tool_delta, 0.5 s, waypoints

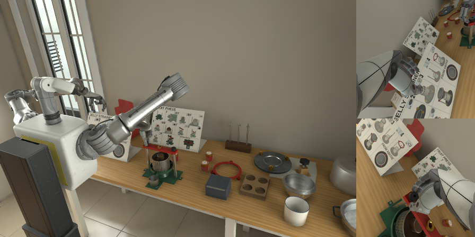R -246 774 1328, 2 100 -1, -4 1 100, 34, tips 14 26 134, 26 75 135, 7 76 135, -11 43 71. L -600 652 1600, 0 100 0, -91 0 -42, 42, tips 14 -22 134, 25 -80 135, 7 -80 135, -11 -43 71. Base. Camera 995, -3 43 90, 100 6 0

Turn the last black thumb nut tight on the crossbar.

R500501498499502473492t500508499i500495500m500496500r500500499 L499500500500500500499t500501500m500500500r500499500 B500500500
